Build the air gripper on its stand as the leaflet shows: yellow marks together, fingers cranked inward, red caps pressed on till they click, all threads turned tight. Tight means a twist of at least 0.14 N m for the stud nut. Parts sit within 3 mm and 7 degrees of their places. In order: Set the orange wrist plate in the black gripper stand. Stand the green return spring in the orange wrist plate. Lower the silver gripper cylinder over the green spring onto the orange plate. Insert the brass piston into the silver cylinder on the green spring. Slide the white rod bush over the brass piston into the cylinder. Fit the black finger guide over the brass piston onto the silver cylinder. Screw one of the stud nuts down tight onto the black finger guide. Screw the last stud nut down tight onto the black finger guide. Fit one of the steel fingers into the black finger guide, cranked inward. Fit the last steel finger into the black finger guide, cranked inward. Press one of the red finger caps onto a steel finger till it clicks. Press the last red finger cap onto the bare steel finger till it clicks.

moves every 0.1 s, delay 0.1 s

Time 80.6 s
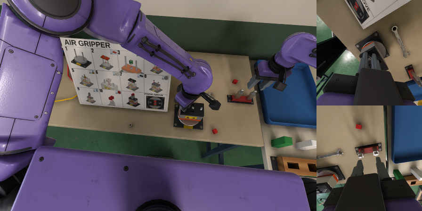C566 R601639332500600500599500490038e629559257 L526642310500600501582500558012e463532303 E506566

L499500500499570500500e479527520
L499500500500570500500
L499500500500570500500e482528516
L499500500500570500500
L499500500500570500500e485528513
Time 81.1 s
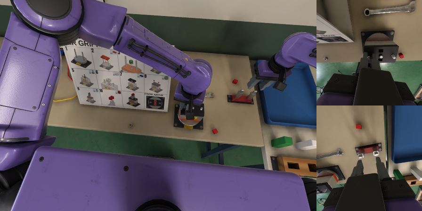C566 R601639332500600500599500490038e629559257 L526642310500600500591500458012e455542311 E506566

L499500500500569500500
L499500500500569500500e488527509
L499500500500569500500
L499500500500570500500e489527507
L500500500500570500500
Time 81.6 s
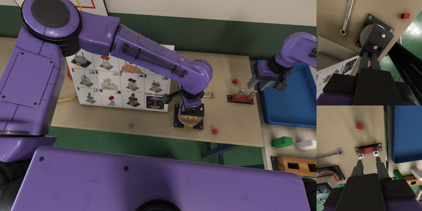C566 R601639332500600500599500490038e629559257 L526642310500600500510500400012e449553315 E506566

L500500500500570500500e493524504
L500500499500570500500e494524503
L499500499500570500500
L499500499500570500500e493522502
L499500499500570500500e493524501
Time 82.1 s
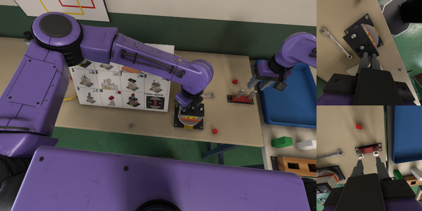C566 R601639332500600500599500490038e629559256 L526642310500600500419500442012e446563317 E506566

L499500499500570500500
L499500499500570500500e494521500
L499500499500570500500
L499500499500570500500e495520499
L499500499500570500500e496521498
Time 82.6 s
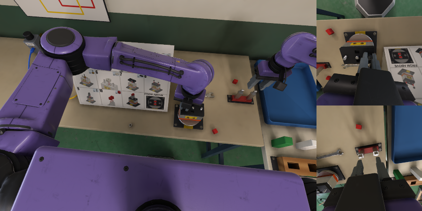C566 R601639332500600500599500490038e629559257 L526642311500600500409500542012e444572317 E506566

L499500499500570500500
L499500499499570500500e497520497
L499500499499570500500
L498500499500570500500e498521496
L498500499500569500500
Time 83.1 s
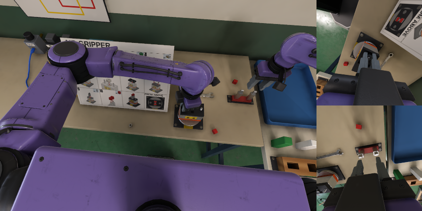C566 R601639332500600500599500490038e629559257 L526643310500600500501500600012e442583316 E506566

L498500500500566500500e499519496
L498500500500547500500
L498500500500525500510
hold
hold
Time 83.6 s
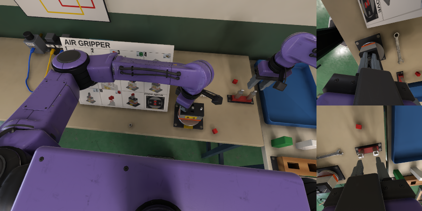C566 R601639332500600500599500490038e629559257 L526642311500600500559500581012e442587315 E506566

hold
hold
hold
hold
hold
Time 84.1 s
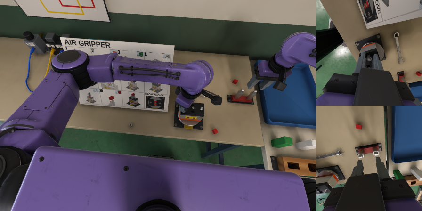C566 R601638332500600500599500490038e629559257 L526642311500600500560500580022e442587315 E506566

L501500499500496500500
L501500499500476500500e502494501
L500500500500454500500
L500500500500438500500e502483504
L500500500500432500500e501483504
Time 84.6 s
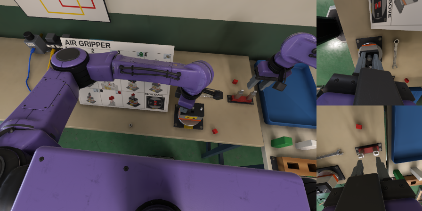C566 R601639332500600500599500490038e629559257 L526643310500600500530500595022e442586316 E506566

L500500500499431500500
L500499500500430500500e500482503
L500499500500430500500
L500500500500430500500e501482502
L500500500500430500500e501481502
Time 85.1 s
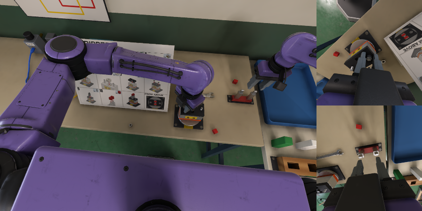C566 R601639332500600500599500490038e629559257 L526643310500600500433500574022e443577317 E506566

L499500500500430500500e504482501
L499499500500430500500
L500499500500430500500e504481501
L500500499500430500500
L500500499500430500500e506481499
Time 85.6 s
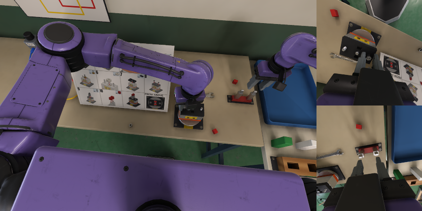C566 R601639332500600500599500490038e629559257 L526643311500600500402500479022e445569318 E506566

L500499500500430500500
L500500500500430500500e505479498
L500500500500430500500
L500500500500430500500e508478496
L499499500500430500500
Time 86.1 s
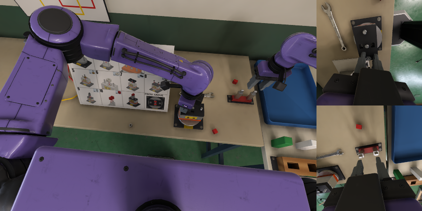C566 R601639332500600500599500490038e629559257 L526643310500600500469500405022e447560317 E506566

L500499500500430500500e507479495
L500499500500431500500
L500500500500431500500e510478493
L500500500500430500500
L499500500500430499500e512476490
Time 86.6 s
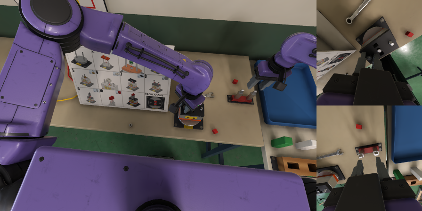C566 R601639332500600500599500490038e629559257 L526643310500600500567501425022e452550314 E506566

L500499500500430499500
L500499500500430499500e514477487
L500499500500430500500
L499500500500430500500e517478484
L499500500500430500500
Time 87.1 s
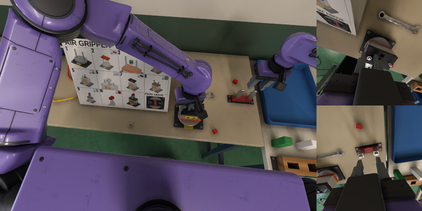C566 R601639332500600500599500490038e629559257 L526643310500600500598500521022e458539309 E506566

L499500500500434500500
L500500500500454500500e513486486
L500499501500476500478
hold
hold
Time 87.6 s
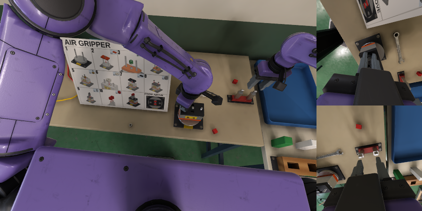C566 R601639332500600500599500490038e629559257 L526643311500600500559500581012e465531302 E506566

hold
hold
hold
L499499500500523500500
L499499500500546500500e485513514
L499499500500563500500
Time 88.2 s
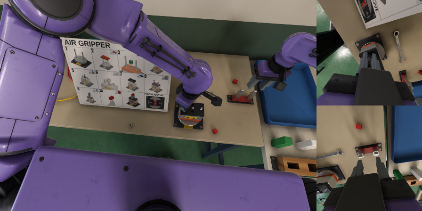C566 R601639332500600500599500490038e629559257 L526643311500600500569500573012e464531302 E506566

L499499500500567500500e479523520
L499499500500567500500
L499499500499567500500e481526517
L499499500499568500500
L499499500500568500500e483525513
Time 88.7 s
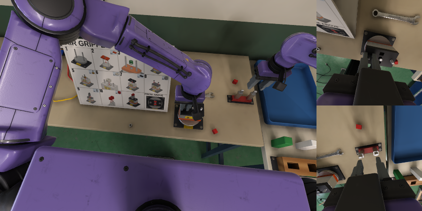C566 R601639332500600500599500490038e629559257 L526643310500600500598500482012e456541310 E506566

L499499500500567500500e485526512
L499499500500567500500
L499499500500567500500e489524508
L499499499500568500500e489524507
L499499499500568500500
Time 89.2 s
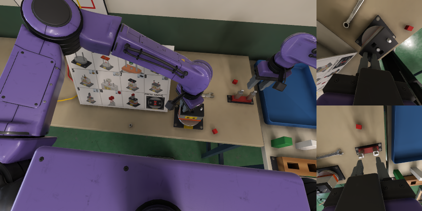C566 R601639332500600500599500490038e629559257 L526643310500600500537500407012e450551315 E506566

L499499499500568500500e491523505
L499499499500568500500
L499499500500568500500e493523503
L499499500500567500500
Re501502499 L499499500500567500500e493523502
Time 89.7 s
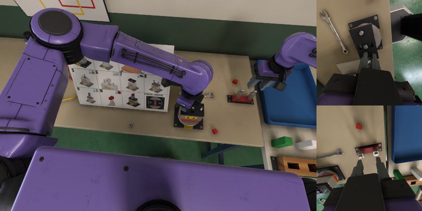C566 R601638332500600500599500490038e629558257 L526642310500600500440500420012e447561317 E506566

L499500500500568500500
L499500500500568500500e493521501
Re499497501 L499500499500568500500
L499500499500568500500e495523499
L499500499500568500500
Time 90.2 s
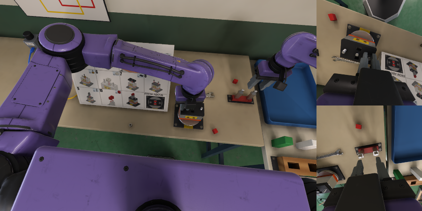C566 R601638332500600500599500490038e629559256 L526643311500600500400500509012e444570318 E506566

L499500499500567500500e497521498
L499500499500567500500
L499500499500568500500e496520498
L499500499499568500500
L499500499499568500500e497519497
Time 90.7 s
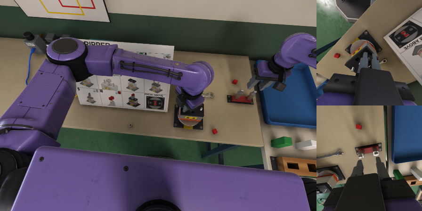C566 R601639332500600500599500490038e629558257 L526643310500600501455499589012e443579317 E506566

L499500499499567500500
L499500500499565500500e498518496
L499500500499553500500
L499500500500539500500
L499499499500529500500e500517495
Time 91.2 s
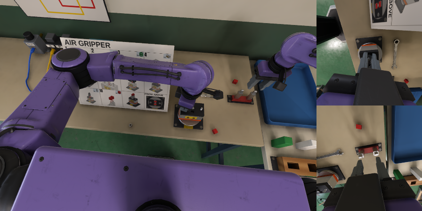C566 R601639332500600500599500490038e629558257 L526643311500600500543500590012e442586316 E506566

L500499498500525500500e503551481
L499500500500496500500e500496501
hold
hold
hold
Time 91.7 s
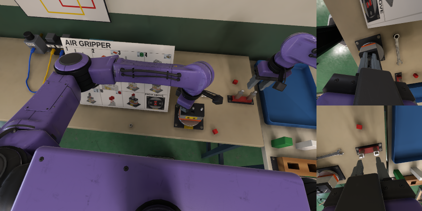C566 R601639332500600500599500490038e629558257 L527643311501600500553499585012e443589315 E506566

hold
L499500500500498500510
hold
hold
hold
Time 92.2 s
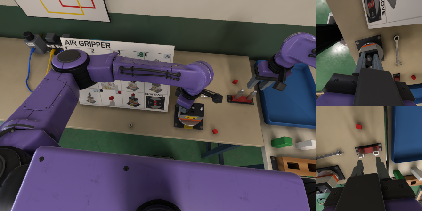C566 R601639332500600500599500490038e629558257 L526643311500600500551499586022e442587315 E506566

L500498500500498500500
L499490500500489500500
L496483499500478500500
L489482497500462500500e491478505
L480487495500451500500e483479504
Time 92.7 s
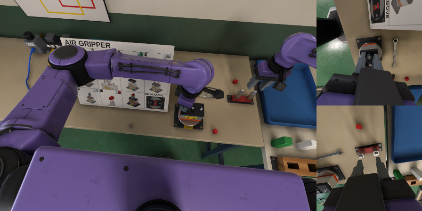C566 R601639332500600500599500490038e629558257 L525640310500600501536499593022e442584316 E506566

L468495493499444500500e472482502
L458502491499442500518e461482500
L448509489499441500500e452486496
L443513488500441500500e447489492
L443515488500441501500e448494488
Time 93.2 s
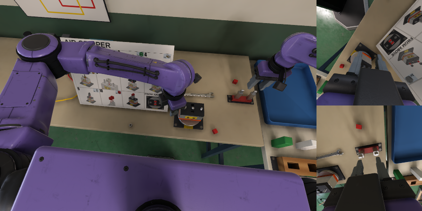C566 R601639332500600500599500490038e629558257 L509639307500600500455500589040e429576317 E506566

L445516488499441501500
L445517487499442501500
L443519487500443500500e447498475
L443520487500443500500e448502470
L446521488500442501500e451505468
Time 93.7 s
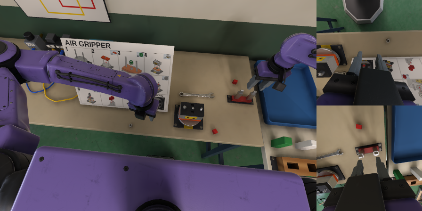C566 R601639332500600500599500490038e629558257 L485647302500600500403500523040e406573310 E506566

L456521489499441501500e460505471
L467521492499444501500e471507476
L480519495500452501500
L489516498500463501500
L496510499500478501500
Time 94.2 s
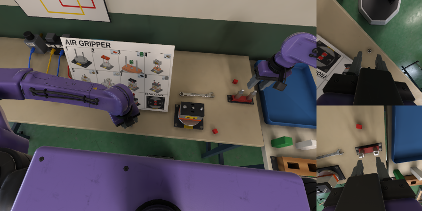C566 R601639332500600500599500490038e629558257 L470655298500600500416500445040e390576298 E506566

hold
hold
hold
L500502500500498500500
L499513501500490500500
L499525502500482499500
